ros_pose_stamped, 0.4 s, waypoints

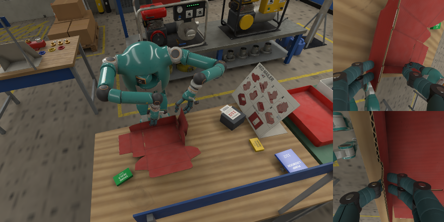R 447 -33 856, -8 -25 -96, 100 -2 -8, 0, tips 0 -10 144, 12 4 145, -12 4 145. L 482 160 957, 16 -54 -83, 22 -80 56, 50, tips 0 34 146, 12 -33 147, -12 -34 146. Base. Camera 1245 -23 1812, -67 8 -73, 20 98 -8
right_pose: {position: {x: 0.4471, y: -0.0333, z: 0.8561}, orientation: {x: 0.704, y: 0.698, z: -0.118, w: 0.059}}
right_gripper: {position: 0.0000}
right_thumb: {thumb_x: 0.0000, thumb_y: -0.0099, thumb_z: 0.1441}
right_index: {index_x: 0.0115, index_y: 0.0039, index_z: 0.1447}
right_middle: {middle_x: -0.0115, middle_y: 0.0040, middle_z: 0.1446}
left_pose: {position: {x: 0.4821, y: 0.1600, z: 0.9570}, orientation: {x: 0.947, y: 0.129, z: 0.045, w: 0.291}}
left_gripper: {position: 0.0500}
left_thumb: {thumb_x: 0.0000, thumb_y: 0.0336, thumb_z: 0.1458}
left_index: {index_x: 0.0115, index_y: -0.0334, index_z: 0.1471}
left_middle: {middle_x: -0.0115, middle_y: -0.0335, middle_z: 0.1463}
base: {forward: 0.0000, left: 0.0000, turn_left: 0.000}

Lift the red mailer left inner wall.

right_pose: {position: {x: 0.4488, y: -0.0337, z: 0.8462}, orientation: {x: 0.704, y: 0.698, z: -0.119, w: 0.058}}
right_thumb: {thumb_x: 0.0000, thumb_y: 0.0123, thumb_z: 0.1324}
right_index: {index_x: 0.0115, index_y: -0.0108, index_z: 0.1374}
right_middle: {middle_x: -0.0115, middle_y: -0.0100, middle_z: 0.1377}
left_pose: {position: {x: 0.4920, y: 0.0905, z: 0.9590}, orientation: {x: 0.964, y: 0.123, z: 0.033, w: 0.234}}
left_gripper: {position: 0.0496}
left_thumb: {thumb_x: 0.0000, thumb_y: 0.0338, thumb_z: 0.1458}
left_middle: {middle_x: -0.0115, middle_y: -0.0304, middle_z: 0.1463}
base: {forward: 0.0003, left: 0.0003, turn_left: 0.000}
